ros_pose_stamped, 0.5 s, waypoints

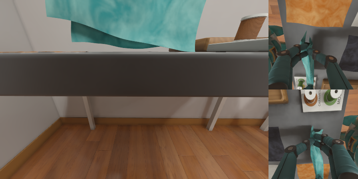R 382 -100 123, -1 0 -100, -100 0 1, 0, tips 0 -4 142, 12 9 144, -12 7 146. L 385 98 125, 0 0 -100, 100 -1 0, 0, tips 0 -7 141, 12 -22 146, -12 -21 145. Base. Head 0 23. Camera 176 0 1, 92 0 -39, 0 -100 0
right_pose: {position: {x: 0.3822, y: -0.1001, z: 0.1228}, orientation: {x: 0.708, y: -0.706, z: -0.001, w: 0.004}}
right_gripper: {position: 0.0000}
right_thumb: {thumb_x: 0.0000, thumb_y: -0.0041, thumb_z: 0.1423}
right_index: {index_x: 0.0115, index_y: 0.0091, index_z: 0.1439}
right_middle: {middle_x: -0.0115, middle_y: 0.0066, middle_z: 0.1457}
left_pose: {position: {x: 0.3847, y: 0.0976, z: 0.1254}, orientation: {x: 0.709, y: 0.705, z: 0.000, w: 0.001}}
left_gripper: {position: 0.0000}
left_thumb: {thumb_x: 0.0000, thumb_y: -0.0068, thumb_z: 0.1407}
left_index: {index_x: 0.0115, index_y: -0.0218, index_z: 0.1455}
left_middle: {middle_x: -0.0115, middle_y: -0.0214, middle_z: 0.1454}
base: {forward: 0.0000, left: 0.0000, turn_left: 0.000}
head: {pan: 0.002, tilt: 0.400}

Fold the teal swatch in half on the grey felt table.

right_pose: {position: {x: 0.3820, y: -0.1002, z: 0.1394}, orientation: {x: 0.708, y: -0.707, z: 0.000, w: 0.005}}
right_thumb: {thumb_x: 0.0000, thumb_y: 0.0095, thumb_z: 0.1349}
right_index: {index_x: 0.0115, index_y: 0.0002, index_z: 0.1399}
right_middle: {middle_x: -0.0115, middle_y: -0.0085, middle_z: 0.1386}
left_pose: {position: {x: 0.3837, y: 0.0976, z: 0.1418}, orientation: {x: 0.709, y: 0.705, z: 0.000, w: 0.001}}
left_thumb: {thumb_x: 0.0000, thumb_y: -0.0179, thumb_z: 0.1336}
left_index: {index_x: 0.0115, index_y: -0.0093, index_z: 0.1415}
left_middle: {middle_x: -0.0115, middle_y: -0.0097, middle_z: 0.1419}
base: {forward: 0.0002, left: 0.0000, turn_left: 0.000}
